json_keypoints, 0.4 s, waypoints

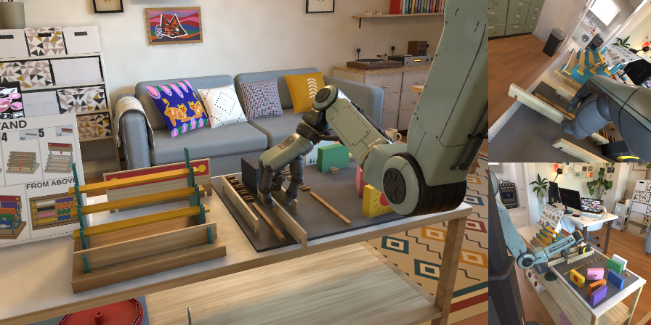R 388 -330 58, 6 4 -100, 88 47 7, 8, tips 19 37 149, 21 76 150, 8 52 89, -13 49 80. Base. Camera 277 491 469, 21 -91 -35, -98 -22 -4
{"arm": {"points": [380.7, -334.7, 177.8, 375.9, -336.7, 57.0, 400.8, -323.5, 59.2], "thumb": [19.2, 36.8, 148.8], "index": [21.1, 76.1, 149.9], "middle": [8.2, 52.3, 89.3], "ring": [-13.4, 48.5, 79.9]}, "base": [0.0, 0.0, 0.000]}

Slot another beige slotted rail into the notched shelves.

{"arm": {"points": [380.7, -334.0, 162.8, 375.9, -336.4, 42.1, 401.2, -323.0, 44.2], "thumb": [19.6, 37.1, 148.8], "index": [20.5, 75.6, 149.9], "middle": [8.1, 52.9, 88.7], "ring": [-13.3, 48.5, 80.0]}, "base": [1.0, 0.0, 0.000]}
